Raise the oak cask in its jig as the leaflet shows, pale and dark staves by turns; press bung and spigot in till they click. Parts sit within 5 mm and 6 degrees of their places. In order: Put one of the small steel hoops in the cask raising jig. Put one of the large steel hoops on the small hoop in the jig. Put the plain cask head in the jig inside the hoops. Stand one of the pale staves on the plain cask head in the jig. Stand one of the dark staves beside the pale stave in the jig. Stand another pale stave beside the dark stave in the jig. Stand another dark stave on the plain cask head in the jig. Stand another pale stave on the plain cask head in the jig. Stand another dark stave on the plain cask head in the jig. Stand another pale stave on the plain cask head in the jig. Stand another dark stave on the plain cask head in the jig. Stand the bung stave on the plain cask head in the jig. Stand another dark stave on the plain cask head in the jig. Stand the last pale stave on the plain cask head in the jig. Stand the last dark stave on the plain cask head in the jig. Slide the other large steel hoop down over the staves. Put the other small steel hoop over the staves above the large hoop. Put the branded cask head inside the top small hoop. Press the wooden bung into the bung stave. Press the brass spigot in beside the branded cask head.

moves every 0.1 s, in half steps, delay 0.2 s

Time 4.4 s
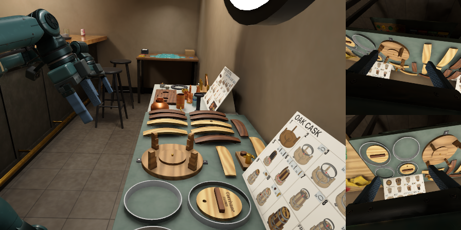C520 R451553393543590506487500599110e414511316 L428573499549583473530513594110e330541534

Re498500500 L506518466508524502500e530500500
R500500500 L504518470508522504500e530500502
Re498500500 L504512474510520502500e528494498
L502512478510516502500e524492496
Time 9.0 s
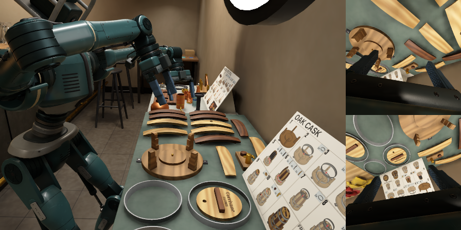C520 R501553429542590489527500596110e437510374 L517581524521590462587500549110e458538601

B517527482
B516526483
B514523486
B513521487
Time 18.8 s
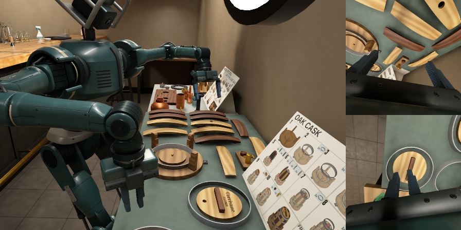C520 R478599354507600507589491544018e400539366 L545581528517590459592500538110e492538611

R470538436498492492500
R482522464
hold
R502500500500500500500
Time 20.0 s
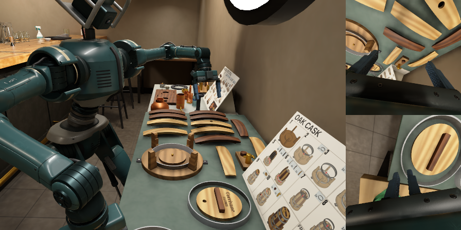C520 R470622338512599508585485551018e399543366 L545581527517590460592500538110e492538611

R506544504
R504530502
R502514500500500500481
hold
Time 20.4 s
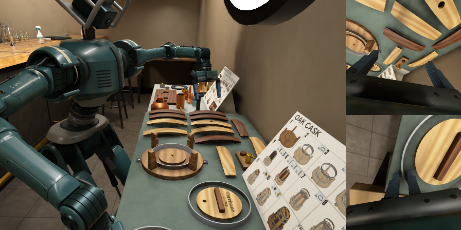C520 R471630338512599508585485551018e402546366 L545581527517590460592500538110e492538611

hold
hold
R498496500
R498468500
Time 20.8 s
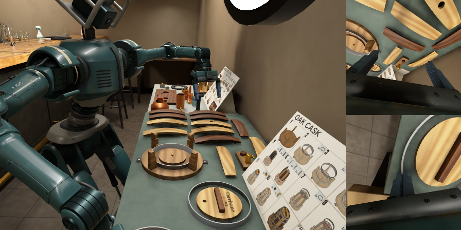C520 R471630338512599508585485551003e402546366 L545581528517590460592500538110e492538611

R502438504
R508426526500494498500
R514432556500488498500
R520450584502484500500
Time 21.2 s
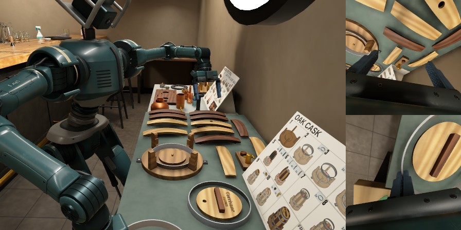C520 R471620341512599508584486553003e399543366 L545581527517590460592500538110e492538611

R525464604502482500500
R527474612500480500500
R527474614502478498500
R527474614502478498500e522488498 Le498500500
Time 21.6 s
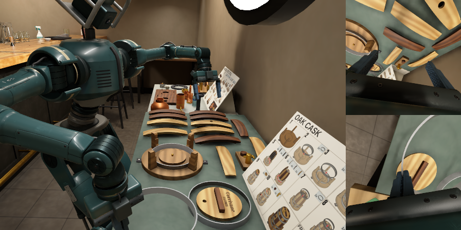C520 R477610366510599509575487565003e397542366 L545581528517590460592500538110e492538611

R527474614502478498500e534484500
R527472614502478500500
R525474612502480500500
R527478614502478498500
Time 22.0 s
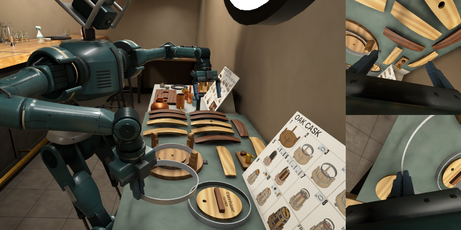C520 R482605388508599510564487575003e405539366 L545581528517590460592500538110e492538611

R527480614502478498500
R527484618504478500500
R527488616504478500500e584490520
R527494614502478498500e588486528
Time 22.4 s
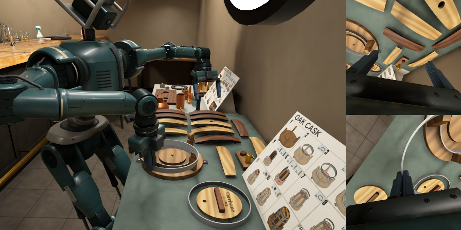C520 R488601416506599512549487586003e420537368 L545581527517590460592500538110e492538611

R527500608502480498500
R522508588502484498500
R516510562504490498500
R508506532504494498500
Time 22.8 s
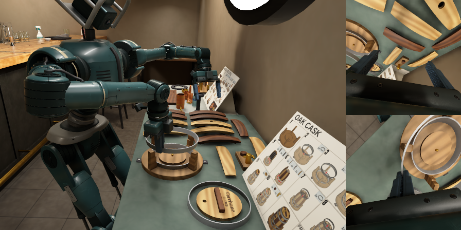C520 R493602436505599512538487592003e439536375 L545581528517590460592500538110e492538611

R502502510
hold
hold
R502522500504500500500
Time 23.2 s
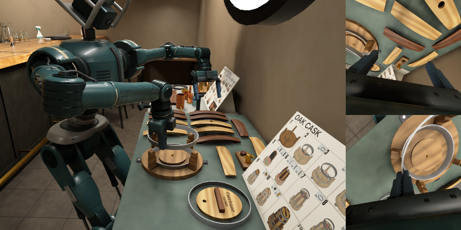C520 R494603440505599514535485592003e442537377 L545581527517590460592500538110e492538611

R504546500
R502546500504500500500
R500532500
R500518502
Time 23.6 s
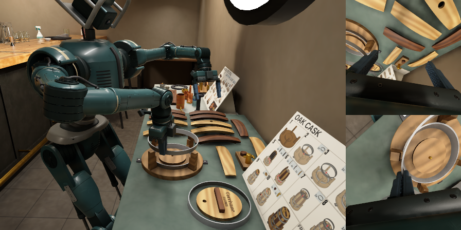C520 R494610440505599515536484592003e442541377 L545581527517590460592500538110e492538611

R500510500500500500515
R500504500
hold
hold
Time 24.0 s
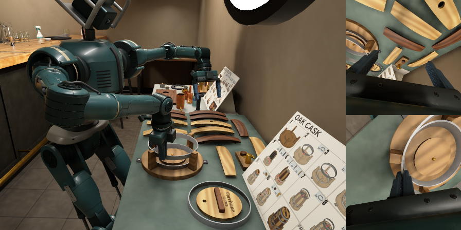C520 R494613441505599515535484592017e443542377 L545581528517590460592500538110e492538611

R500494498500500500516
R498464484500504500500
R494436464500512500500e468464484
R494452422498528504500e444470472
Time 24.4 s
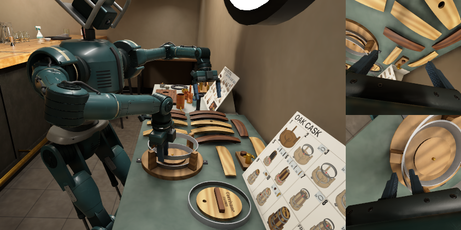C520 R494608438505599515538484591034e441541376 L545581528517590460592500538110e492538611

R495484384496546506500e432490470
R495502368496554508500e430502472
R495506368496554508500e440500480
R495506370496554506500
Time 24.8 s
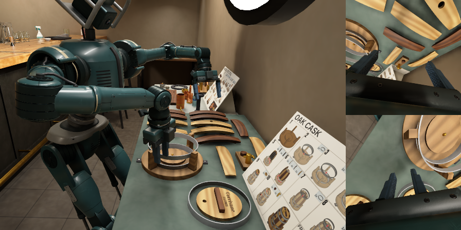C520 R493604413505599511567488573034e427537370 L545581527517590460592500538110e492538611

R495504368494554506500
R495504368494554508500
R495506368494554508500
R495506370494552506500
